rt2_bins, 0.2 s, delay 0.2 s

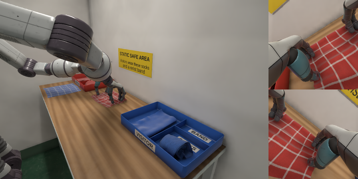R 730 -116 25, 0 0 -100, 99 14 0, 46, tips 21 28 153, 29 95 154, 6 95 154. L 716 80 25, 0 0 -100, -100 -4 0, 59, tips 21 -18 153, 30 -98 155, 6 -97 154. Base. Camera 262 -967 477, 56 75 -36, 80 -59 1

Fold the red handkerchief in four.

0 134 129 131 128 128 128 149 128 128 128 128 128 128 128 128 128 134 129 132 128 129 128 131 128 128 128 128 128 128 128 128 128 128 128 128
